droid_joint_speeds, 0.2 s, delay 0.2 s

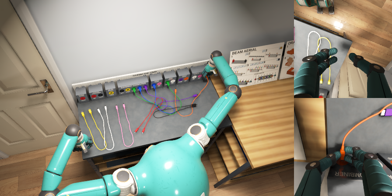R joints 88 103 -75 64 108 -83 -98, 444 -661 71, 4 -1 -100, 17 98 0, 5, tips 0 -13 144, 12 11 146, -12 9 146. L joints 98 103 -55 124 112 -95 -41, 380 328 148, 1 -1 -100, 0 100 -1, 27, tips 0 23 146, 12 -21 147, -12 -21 147. Torso joints 410. Base. Camera -161 270 1384, 44 -29 -85, -53 -85 2

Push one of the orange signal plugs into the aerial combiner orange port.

[0.00, 0.00, 0.00, 0.00, 0.00, 0.00, 0.00, 1.00, 0.000, 0.000, 0.000, 0.000, 0.000, 0.000, 0.000, 0.000, 0.000, 0.00, 0.00, 0.00, 0.00, 0.00, 0.00, 0.00, 0.79, 0.000, 0.000, 0.000, 0.000, 0.000, 0.000, 0.000, 0.000, 0.000, 0.000, 0.000, 0.000, 0.00]
